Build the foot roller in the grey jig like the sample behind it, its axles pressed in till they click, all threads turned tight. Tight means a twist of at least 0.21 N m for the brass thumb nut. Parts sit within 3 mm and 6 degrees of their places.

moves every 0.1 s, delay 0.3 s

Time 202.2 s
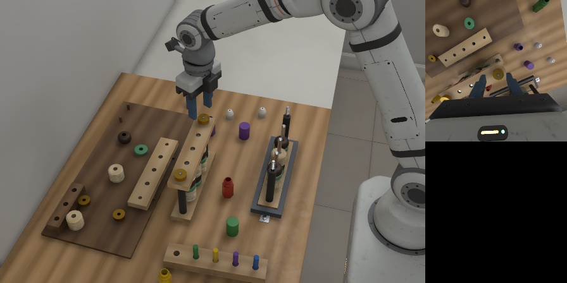C547 R487728490500600499561500579045e558624449

R448508517500487500500
R448509517500487501500
R451514515500487501500
R457522513500489501500
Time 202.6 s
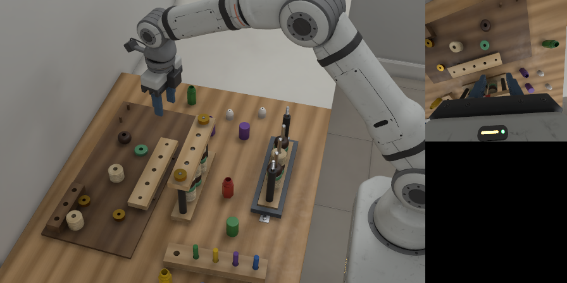C547 R466731497501600500545500589045e542638455

R466533511501493501500
R475541508
R484543505
R491540503500500501500
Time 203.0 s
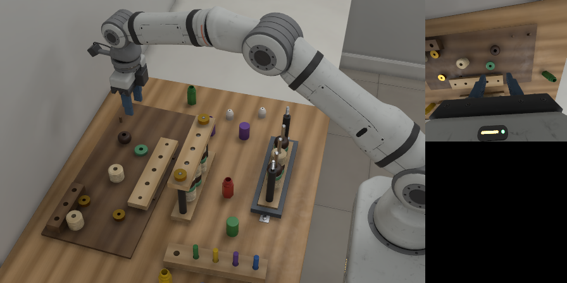C547 R445737503501600499528500596045e526660461

R495529502
R498518501
R499507501
R500502500
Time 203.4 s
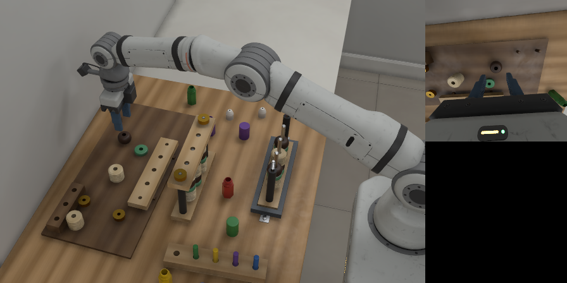C547 R438754505500600500526500597045e519678464

hold
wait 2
R500504500
R500509500
R500517499
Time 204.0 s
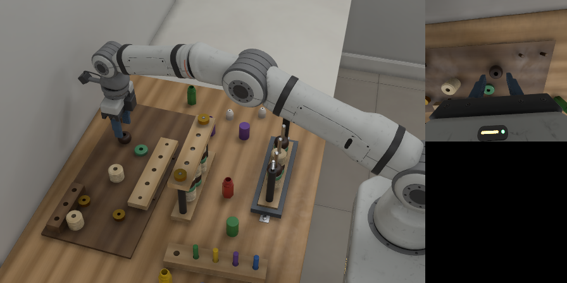C547 R437759505500600500526500597045e519681464

R501521499
R501519500
R500513500
R500506500
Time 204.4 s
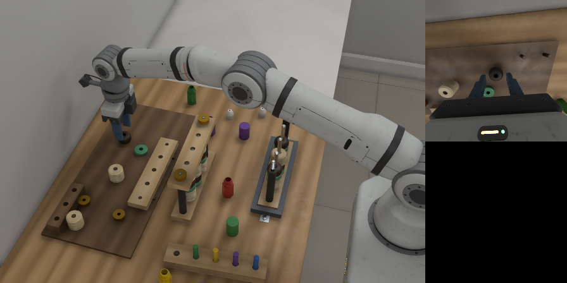C547 R437763505500600500526500597045e518683464

hold
hold
R500500500500500500460
R500500500500500500460
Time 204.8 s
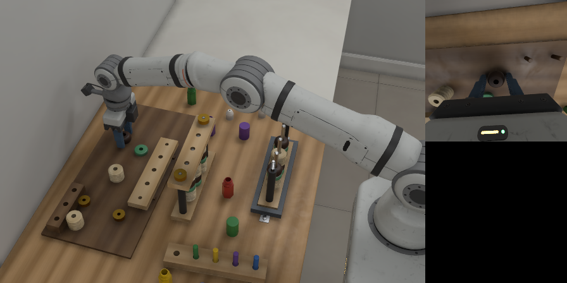C547 R437769505500600500526500597045e518686464

R500500500500500500460
R500499500500500500463
hold
hold
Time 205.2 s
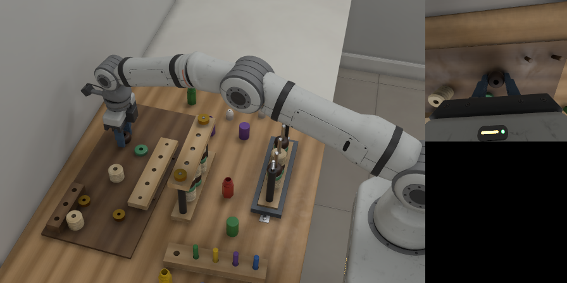C547 R437769505500600500526500597037e517686464

R501493500
R501485500
R502471500
R504461499
R509451497
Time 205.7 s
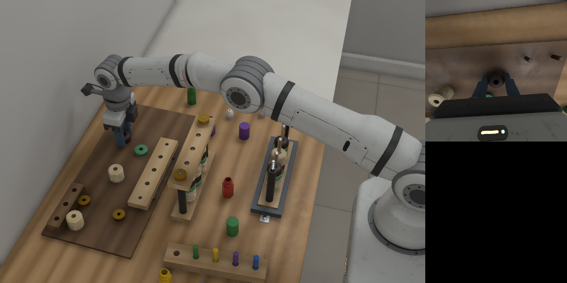C547 R437768505500600500526500597036e518685464

R515447495
R523447493
R531452491
R540461488
